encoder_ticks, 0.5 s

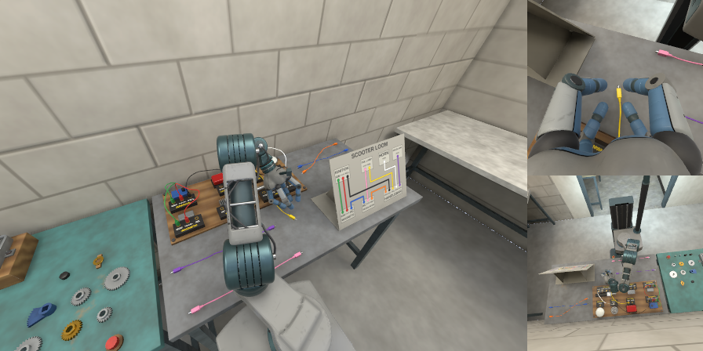R joints -21 40 41 90 72 61 -145, 420 -211 939, -58 -29 -76, 26 82 -51, 44, tips 0 -31 158, 32 0 158, 0 32 157, -32 0 158. Torso joints 576. Base. Head -28 42. Camera 14 124 1555, 65 -34 -67, -46 -89 0
1808,2500,2510,3072,2866,2743,401,44,0,-31,158,32,0,158,0,32,157,-32,0,158,576,0,0,2048,1733,2530

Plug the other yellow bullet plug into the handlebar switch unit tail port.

1835,2482,2569,3060,2835,2750,403,44,0,-31,158,31,0,157,0,32,157,-32,0,158,576,0,0,2048,1733,2530
